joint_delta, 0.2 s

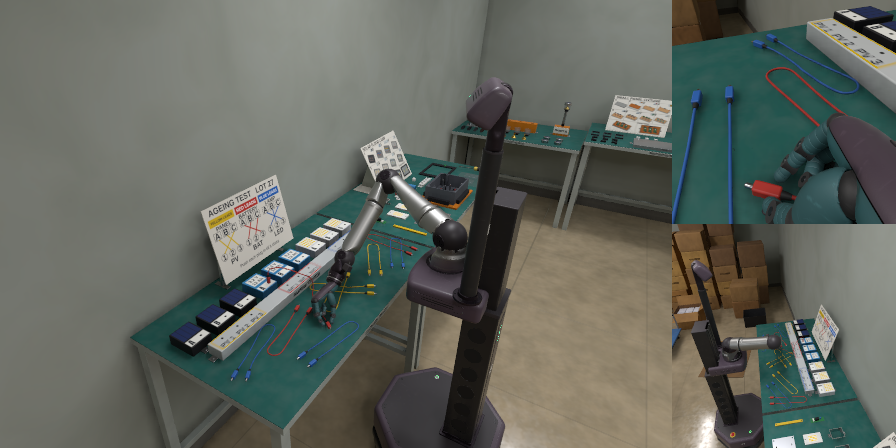R joints 26 76 54 113 -6 5 -37, 370 299 14, -46 39 -80, 63 77 1, 7, tips 16 31 124, 16 62 126, 6 44 74, -10 40 67, -21 39 60. Torso joints 687. Base. Camera -279 1302 1040, 46 -75 -47, -85 -52 0

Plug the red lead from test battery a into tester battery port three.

R495499494500500501501493t499504500i500492499m500500500r500500500l500500500 B500500500
